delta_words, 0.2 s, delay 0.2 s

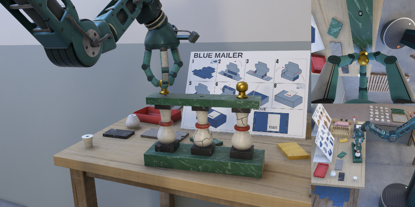R 10 192 955, 0 100 0, -82 0 -58, 24, tips 0 -21 151, 18 10 152, -17 10 151. Base. Camera 428, -2 25 97, 100 6 0

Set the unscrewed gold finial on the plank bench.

R right 2 up 3 ccw 11 close 15t500511495i484491491m514492493 B500500500
